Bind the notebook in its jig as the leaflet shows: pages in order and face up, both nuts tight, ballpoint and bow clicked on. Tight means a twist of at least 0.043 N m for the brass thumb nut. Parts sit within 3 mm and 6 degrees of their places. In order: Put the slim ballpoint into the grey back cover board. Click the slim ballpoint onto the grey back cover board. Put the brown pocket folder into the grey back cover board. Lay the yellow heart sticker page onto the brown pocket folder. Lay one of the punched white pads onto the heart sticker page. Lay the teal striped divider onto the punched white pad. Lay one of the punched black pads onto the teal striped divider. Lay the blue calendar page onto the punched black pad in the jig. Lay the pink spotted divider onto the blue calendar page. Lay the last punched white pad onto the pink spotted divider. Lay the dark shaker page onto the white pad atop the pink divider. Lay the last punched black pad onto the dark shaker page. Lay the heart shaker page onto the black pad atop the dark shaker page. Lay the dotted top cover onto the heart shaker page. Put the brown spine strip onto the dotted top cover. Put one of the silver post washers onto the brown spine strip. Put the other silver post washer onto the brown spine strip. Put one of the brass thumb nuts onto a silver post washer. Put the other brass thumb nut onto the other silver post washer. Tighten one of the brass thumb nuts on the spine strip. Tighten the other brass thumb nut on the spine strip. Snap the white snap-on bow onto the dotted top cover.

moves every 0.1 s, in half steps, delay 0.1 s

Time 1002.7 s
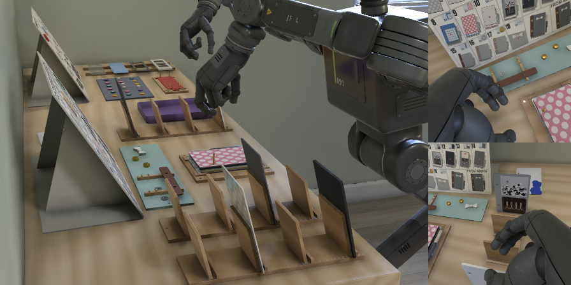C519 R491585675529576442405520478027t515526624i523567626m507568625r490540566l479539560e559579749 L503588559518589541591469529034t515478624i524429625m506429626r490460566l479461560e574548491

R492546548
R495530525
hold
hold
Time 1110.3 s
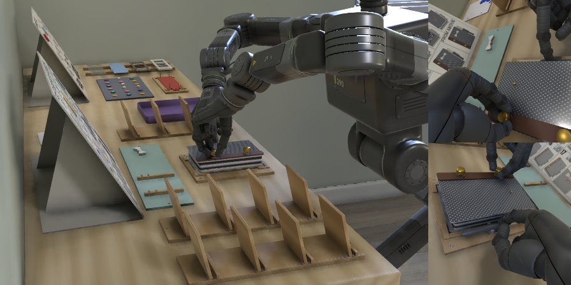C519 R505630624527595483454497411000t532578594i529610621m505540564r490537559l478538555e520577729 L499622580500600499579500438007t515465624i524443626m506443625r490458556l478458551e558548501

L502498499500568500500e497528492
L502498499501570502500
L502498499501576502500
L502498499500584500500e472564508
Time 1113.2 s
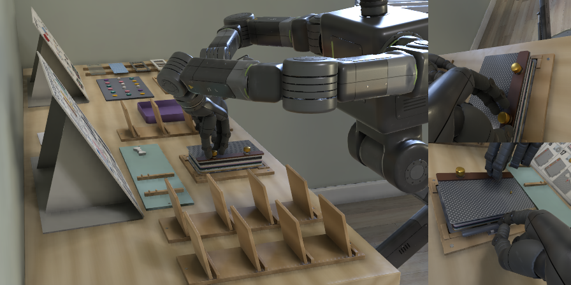C519 R505630624527595483454497411000t533578594i528610622m505540564r490537559l478538555e521577729 L499622579500600499462499407022t515472624i524434626m506435625r490460561l478459555e547565508

Ri497496501 L502498499503390501500i499501500r500500502l501501504
L502496499503398501500r500500502e551434465
Ri497495501 L503498501501412502500r500500502
Ri497496501 L503496501501426502500r500500502e522410505
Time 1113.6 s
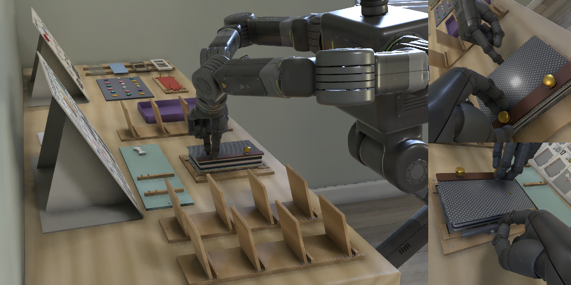C519 R505630624527595483454497411000t532578594i528610622m505540564r490537559l478538555e520577729 L499622579501600500533499406022t515472624i523435626m506435626r490460564l479461559e556554501

L501498502501436502500
Ri497495501 L500498500500440500500e506426525
L503498501500440500500e500460519
L504498500500438500500e497502502
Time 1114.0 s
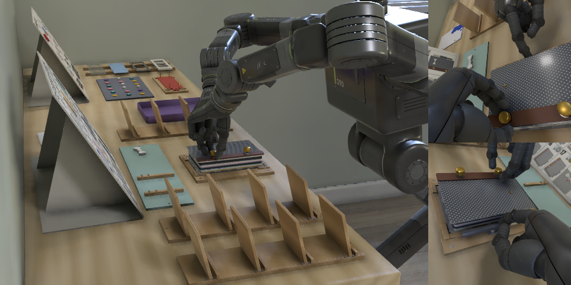C519 R505630624527595483454497411000t532578594i528610621m505540564r490537559l478538555e520577729 L499622579500600500570500428022t515472624i523435626m506435626r490460566l479461559e558541505

Ri498494502 L503498501500436500500e491536489
L499496498501432502500e482542495
L499498498501418502500
L500498500500402500500
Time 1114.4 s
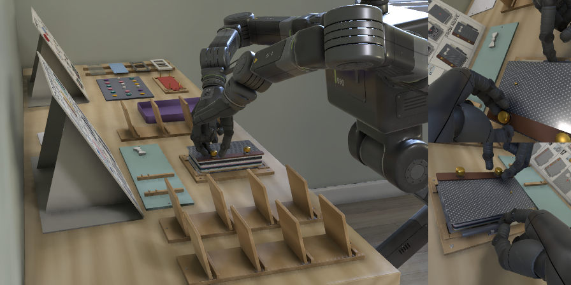C519 R505630624527595483454498411000t532578594i529610621m505540564r490537559l478538555e520577729 L499622579500600500594500465022t515472624i523435626m506435626r490460566l479461559e555547504

Ri497494502 L499496503500390500500e437496569
L501498502500384500500
L501498502498382501500e432494594
Ri497493502 L503500501497384499500
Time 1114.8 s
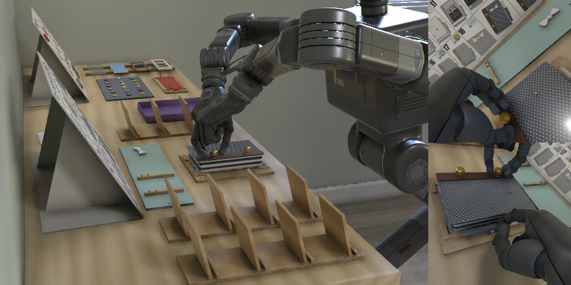C519 R505630624527595484454498411000t532578594i529610621m505540564r490537559l478538555e520577729 L499621579500600501593500537022t515472624i523435626m506435626r490460566l479461559e543547518

L503498501497398499500e451502583
Ri497493503 L504500500499416498500
Ri497492503 L503498501499448498500
Ri497492503 L502498499499476498500
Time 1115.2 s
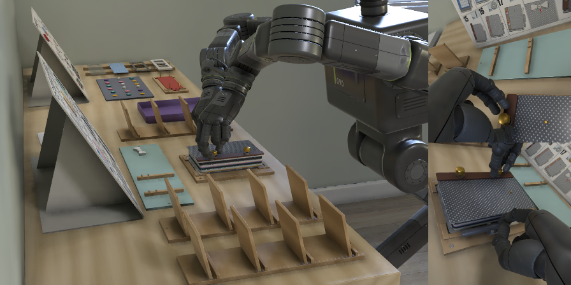C519 R504630624527595483454498411000t532578594i529610621m505540564r490537559l478538555e520577729 L499621580499600500553500585022t515472624i523435626m506435626r490460566l479461559e535548531

Ri497493503
L503500498
hold
Ri497494502 Lt500495500i500505500m500505500
Li500506500m500506500
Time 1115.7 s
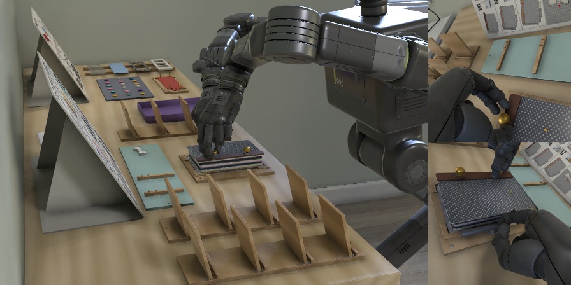C519 R504630624527595483454497411000t532578594i529610622m505540564r490537559l478538555e520577729 L499621579500600500548500588021t515471624i523435626m506435626r490460566l479461559e535548532

Lt500495500i500506500m500506500
Lt501500500i500506500m500506500
Lt500501500i500506500m500506500
Li500502499m500504499
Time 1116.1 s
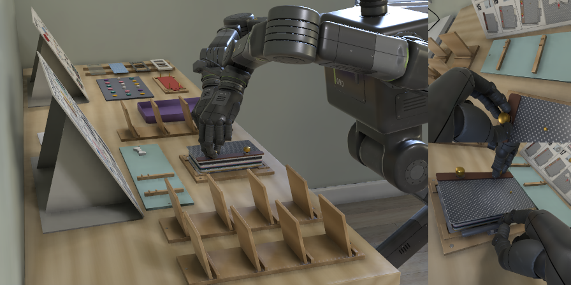C519 R504630624527595483454497411000t532578594i529610622m505540564r490537559l478538555e520577729 L499621580500600500548500588011t515468625i524442626m506443626r490460566l479461559e535548532

Ri497494501 Lt500492498i499503498m500502498
L503498501t501486496i499504498m500503497r500499498l500500498
Lt502483495i499507498m500506497r500500497
Ll501500497
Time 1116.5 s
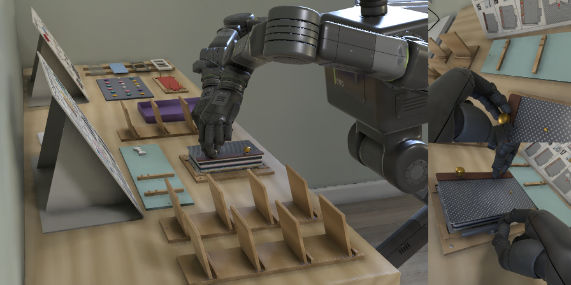C519 R504630624527595483454498411000t532578594i529610621m505540564r490537559l478538555e520577729 L499622580500600500548500588008t515467624i524443626m506444625r490460564l479461558e535548532

Ri497492503 L502496499500508500500i498508497m500507497r500500497
L502498499500530500500r500500497l501499497
L501498497501558502500
Ri497493503 L501498497501586502500r499500497l500500498e537486439
